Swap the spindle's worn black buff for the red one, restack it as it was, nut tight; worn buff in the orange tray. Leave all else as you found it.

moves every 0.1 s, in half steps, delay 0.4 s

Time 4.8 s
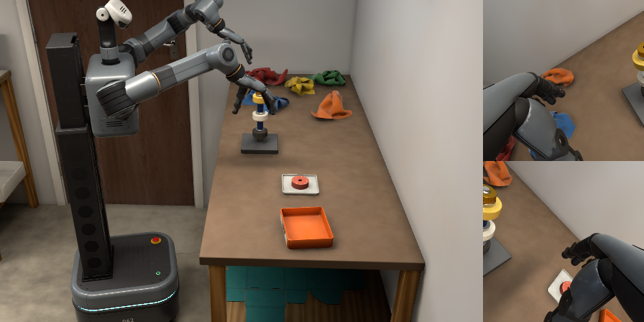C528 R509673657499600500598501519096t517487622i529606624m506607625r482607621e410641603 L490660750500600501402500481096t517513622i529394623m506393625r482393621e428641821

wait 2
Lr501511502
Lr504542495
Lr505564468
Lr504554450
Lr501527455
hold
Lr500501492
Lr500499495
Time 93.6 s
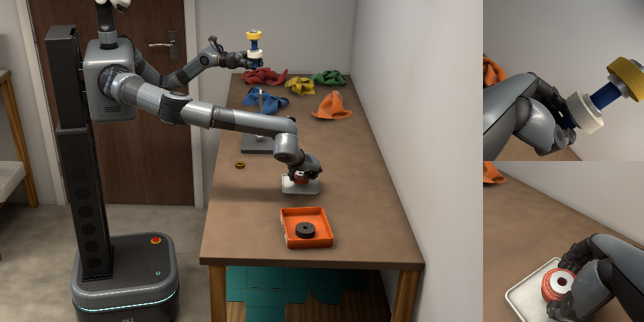C528 R548720632485591539593500536048t516516623i527580625m506580624r487540562e450654618 L510659742549500413413500451017t517469623i525436624m506435624r486457556e406712813

R468414571501478502500
R466420576500476500500 L498498501501500502500
R464426580500474500500r500501498 L498498501503500501500
R461428584500472500500 L500498500503500501500
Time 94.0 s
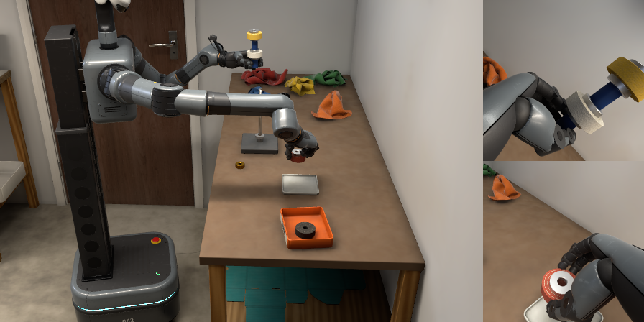C528 R545702640482591538590500544047t517516623i527579624m506579625r487540559e445645615 L510659742549502413413499451017t517469623i525436624m506435624r486457556e407711813

R461434586500472500500 L500500500501500502500
R461440591501472502500e510476517
R459444592501474502500e514476520
R459446595500474500500
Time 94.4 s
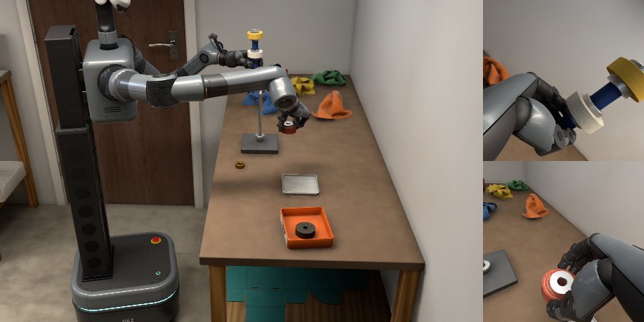C528 R537684656475591534581500559046t517516623i527579624m506579625r487542558e443638614 L510659742549504413413499451017t517469623i525436624m506435624r486457556e407710814

R459456595500478500500
R458464593500482500500
R461474584
R467484573
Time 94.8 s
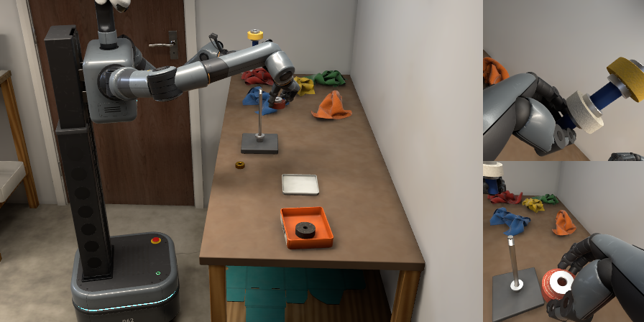C528 R529671676469591528566500575046t517517623i527579624m506579625r487542556e444634617 L510659742549505413413498451017t517469623i525436624m506435624r486457556e408710814

R476496557e505490509
R484508540
R490516522
R497520507501498502500
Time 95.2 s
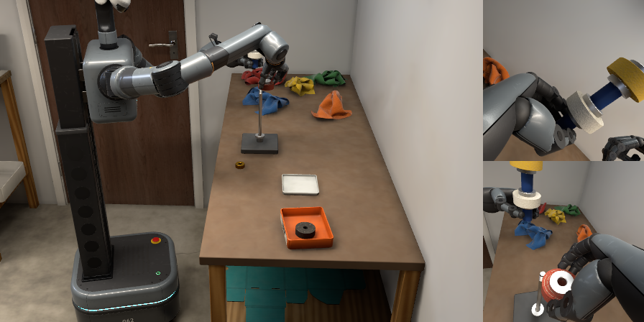C528 R520663696465591523556500583046t517517623i527579624m506579625r487542556e447632621 L510659742549505413413498451017t517469623i525436624m506435624r486457556e408710814

R499514498
R499504498502500499500
hold
R498498501
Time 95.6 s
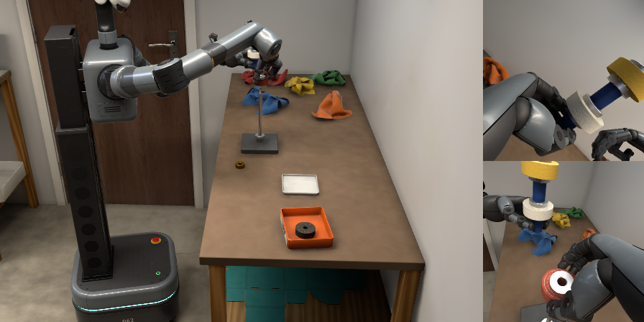C528 R516664706466591523556500583046t517517623i527579624m506579625r487542556e448631622 L510659742549505413413498451017t517469623i525436624m506435624r486457556e408710814

hold
hold
R503506501
R504514500
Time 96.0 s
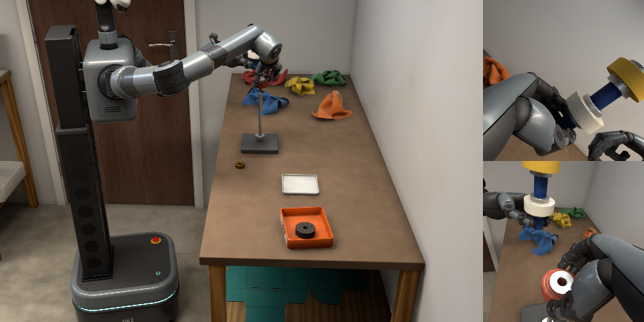C528 R516666705465591524556500583046t517517623i527579624m506579625r487542556e448631621 L510659742549505413413498451017t517469623i525436624m506435624r486457556e408710814

R503516501
R500514500
R500512500
R500512500 Lt506477492m500507497
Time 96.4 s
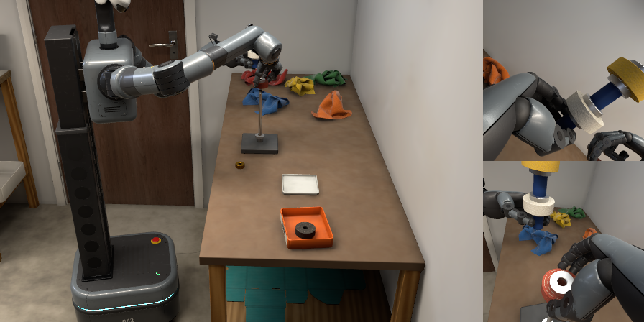C528 R516667706465591524556500583046t517517623i527579624m506579625r487542556e448632622 L510659742549505413413498451017t517469623i525436624m506435624r486457556e408710814

hold
hold
hold
R500510500
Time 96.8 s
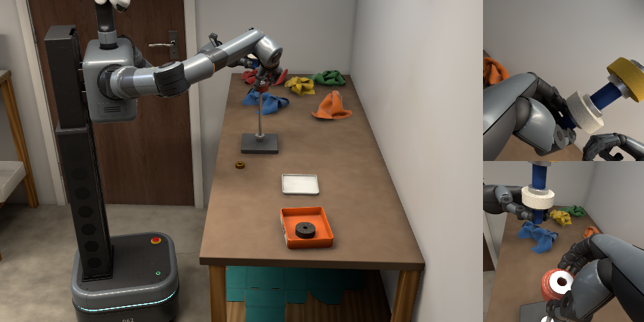C528 R517670705465591524556500583046t517516623i526579624m506579625r487542556e449633621 L510659742549505413413498451017t517469623i525436624m506435624r486457556e408710814

R500520500
R500524500498500501500
R500526500 Lt503477492m500506498
R501532502
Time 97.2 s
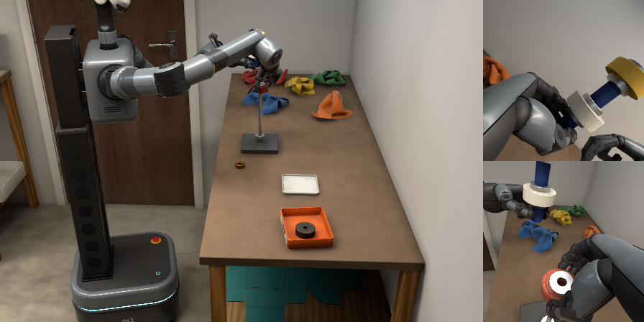C528 R517671705465591524556500583046t517516623i526579624m506578625r487542556e449633621 L510659742549505413413498451017t519469623i525436624m506435623r486457556e408710814

R501540502e503506501
R500550500t500515498r500501500e502508499
R500560500e503514498
R500568500
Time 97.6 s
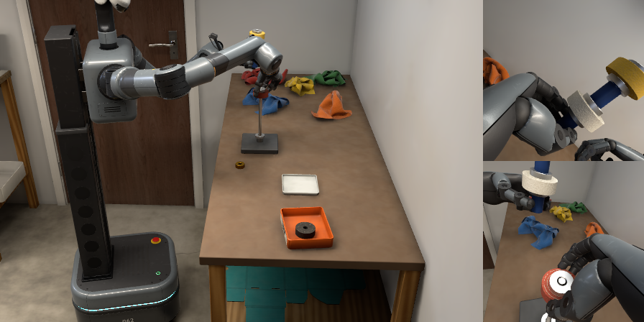C528 R517676705465591523556500583046t517516623i526579624m506579625r487542556e449634621 L510659742549505413413498451017t518469623i525436624m506435624r486457556e408710814

R500570500
R500570500
R500570500
R501568502
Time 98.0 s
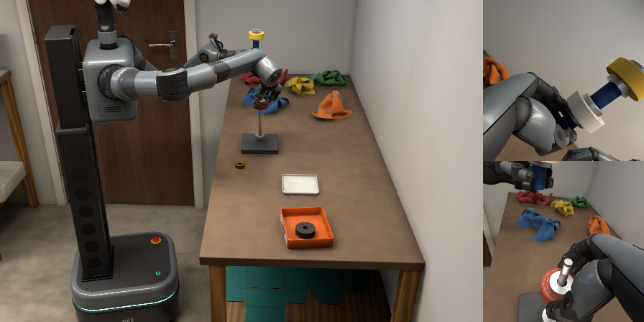C528 R517688705465591523555501583049t517514624i527580624m506579625r486543556e450637621 L510659742549505413413498451017t518469623i525436624m506435624r486457556e408710814

R503562501e509518507
R502548499e505512504
R502534499e504512502
R502526499e504510502
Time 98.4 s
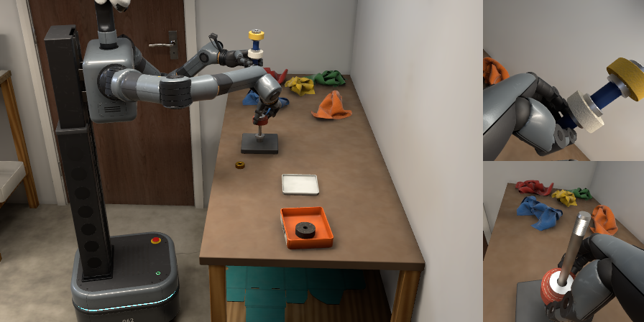C528 R516704705465591523555500583051t516513624i527580624m506580625r486543556e451642621 L510659742549505413413498451017t518469623i525436624m506435624r486457556e407710814

R502520499e505506504
R503510501
hold
hold
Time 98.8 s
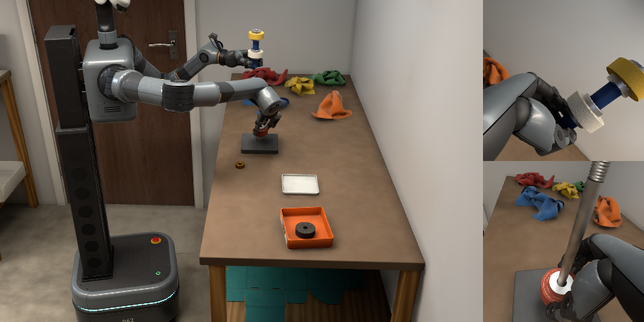C528 R516714705465591523555500583051t516513624i527580624m506580625r486543556e453646622 L510659742549505413413498451017t518469623i525436624m506435624r486457556e408710814

hold
R500504500500498500500t500509499i500496500m500497499
Rt500501500i500500501m500500501
Rt500499500i500501500m500501500
R502502499500502500500t500499500i500502500m500502500
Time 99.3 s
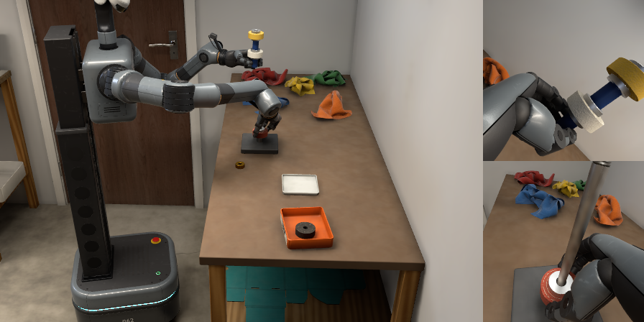C528 R516715705465591523555500583051t517513624i527580624m506580625r486543556e453647622 L510659742549505413413498451017t518469623i525436624m506435624r486457556e408710814

R510494494t499498500m500502500
R521486488t499498500i500503500m500503500 L499498498
R530476480t499492500i501508500m500508500r500499504 L501500490t503477492m500506499
R535472477t500491500i501510500m500510500r500497506 L504500479500502500500
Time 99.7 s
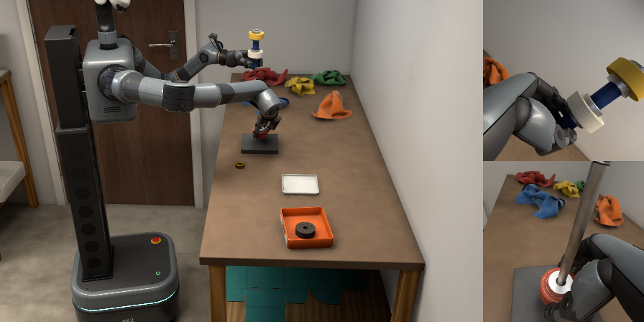C528 R517716705465591523555500583054t518511624i527582625m506581625r486543556e453647622 L510659742549505413413498451017t518469623i525436624m506435624r486457556e408710814

R535472477i501507500r500497507 L507500468500504500500
R531474477r500499506 L507502461500504500500
R514478473495498496500r500500504 L508502451500506500500
R495480464491498489500r500500503 L509502445500508500500
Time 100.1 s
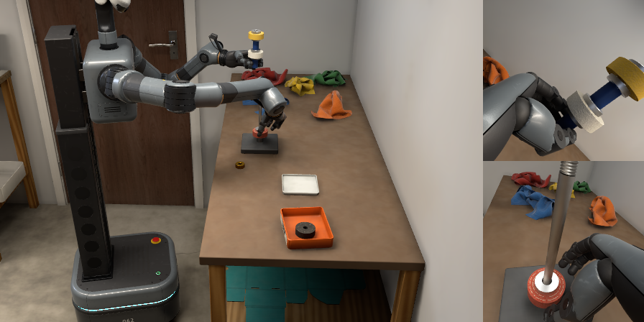C528 R522712702465591523556500583064t517506624i527587625m506586625r487542558e454647623 L510659741549505413413498451017t517469623i525436624m506435624r486457556e408710813

R470484450489496481500 L510502443500510500500
R450488436486494476500 L510502443500510500500e526494473
R434498428484492473500 L507504442500510500500e525494471
R424506424485492474500 L508506444502512499500e526490477
